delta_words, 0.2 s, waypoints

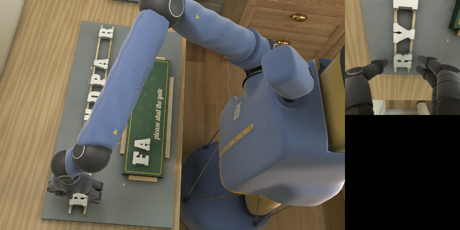R -141 1200 332, 2 100 -1, 100 -2 -6, 73, tips 0 -49 177, 15 47 178, -15 47 178. Base. Camera 1268, 12 88 46, 99 -13 0

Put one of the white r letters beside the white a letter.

R right 1 down 6 near 1 close 7t500505500i500495500m500495500 B500500500
